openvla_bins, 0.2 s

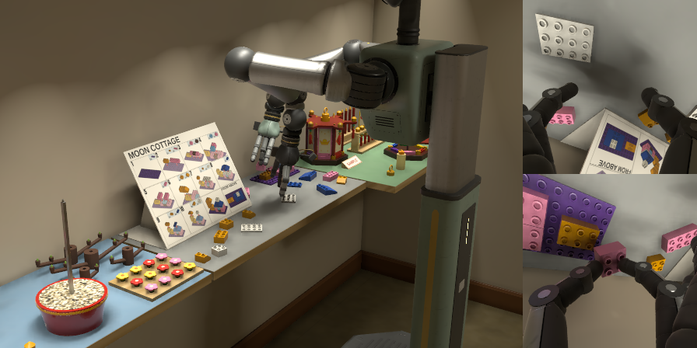R 3 -50 2466, -22 97 8, -12 6 -99, 15, tips 0 -16 144, 23 86 141, 0 17 147, -23 90 140. L 65 42 2245, -17 94 30, 6 32 -95, 69, tips 0 44 145, 23 -102 129, 0 -42 147, -23 -96 135. Base. Camera 1603, 0 -95 -32

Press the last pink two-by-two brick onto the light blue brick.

153 110 155 122 152 137 1 128 130 127 128 125 130 128 125 126 128 127 128 129 128 128 128 128 128 140 128 128 128 128 128 128 128 128 128 128 128 128 128 128 128
